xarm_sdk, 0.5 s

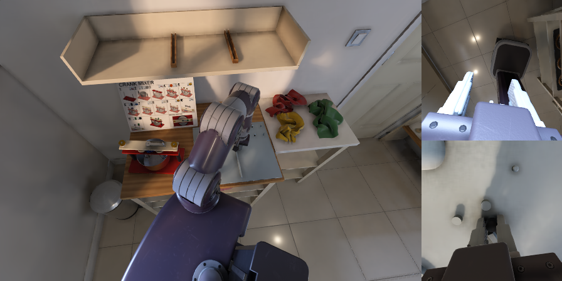R 24 -580 23, 0 0 -100, -98 -20 -1, 19. L 259 249 293, 0 0 -100, 0 -100 0, 60. Base. Head -67 58. Camera -33 -65 896, 21 -48 -85, -92 -40 0
right.set_servo_cartesian([23.6, -579.5, 23.0, -179.7, 0.1, -78.3])
right.set_gripper_position(173)
left.set_servo_cartesian([259.4, 248.6, 293.2, -180.0, 0.0, 0.0])
left.set_gripper_position(543)
base.move(0.0, 0.0, 0.0)
head.move(-66.5, 58.0)

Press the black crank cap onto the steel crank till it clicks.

right.set_servo_cartesian([32.0, -574.0, 54.5, -179.7, 0.0, -77.5])
right.set_gripper_position(3)
left.set_servo_cartesian([259.3, 248.5, 293.2, -180.0, 0.1, 0.0])
base.move(0.2, 0.0, 0.0)
head.move(-66.4, 58.0)
